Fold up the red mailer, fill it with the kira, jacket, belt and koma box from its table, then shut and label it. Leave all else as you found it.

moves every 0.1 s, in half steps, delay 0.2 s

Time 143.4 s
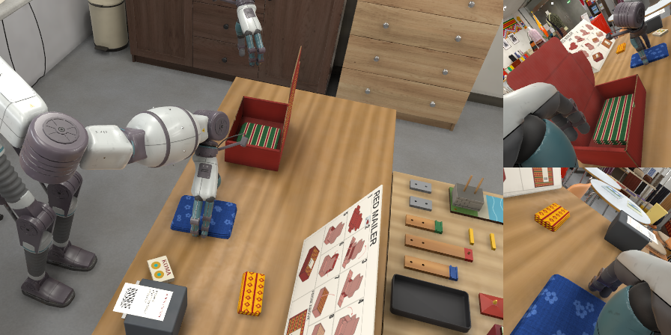C542 R484755484500600498484498401119t521484651i529630653m506633653e406666443 L510709631507598484461517590085t522495653i530390655m506390654e400659715

hold
hold
R487504505502502501500
R472504512503504499500
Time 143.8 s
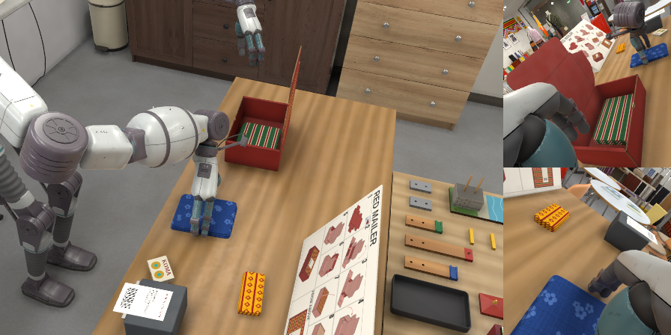C542 R483755484500600498484498401119t521484650i530629654m506633653e406666443 L510709631507598484461517590085t522495653i530390655m506390654e399659715

R450504519503508499500
R438504523502510501500e480514486 L500500500
R431504526502510501500e480514486
R433502527502508501500e479514488
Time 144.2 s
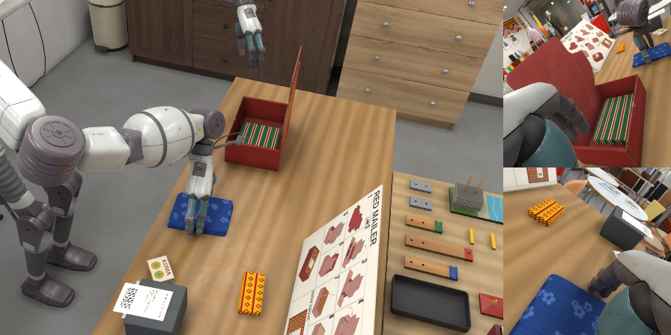C542 R479755486500600499481499402119t522484650i530629654m506633653e404668442 L510709631507598484461517590085t522495653i530390655m506390654e399659715

R444504522501508503500e482516490
R458502515
R477504509
hold
